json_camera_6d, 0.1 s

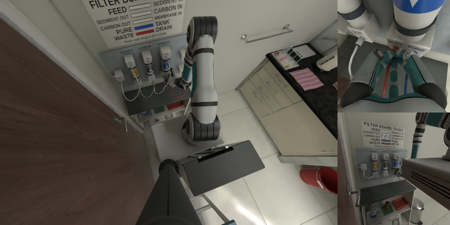R -20 -299 1009, -56 -35 75, 69 30 66, 7, tips 0 -12 147, 12 -4 147, 7 10 147, -6 9 147, -11 -5 147. Base. Camera 1013, 0 -36 -93
{"arm": {"position": [-0.020, -0.299, 1.009], "rotation": [0.456, -0.887, -0.077, 0.688, 0.297, 0.662], "gripper": 0.007, "thumb": [0.000, -0.012, 0.147], "index": [0.012, -0.004, 0.147], "middle": [0.007, 0.010, 0.147], "ring": [-0.006, 0.009, 0.147], "little": [-0.011, -0.005, 0.147]}, "base": [0.000, 0.000, 0.000]}

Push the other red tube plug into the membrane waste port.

{"arm": {"position": [-0.020, -0.298, 1.008], "rotation": [0.458, -0.885, -0.079, 0.687, 0.297, 0.663], "gripper": 0.009, "thumb": [0.000, -0.011, 0.146], "index": [0.011, -0.003, 0.147], "middle": [0.006, 0.009, 0.146], "ring": [-0.008, -0.013, 0.135], "little": [0.007, 0.009, 0.134]}, "base": [0.000, 0.000, 0.000]}
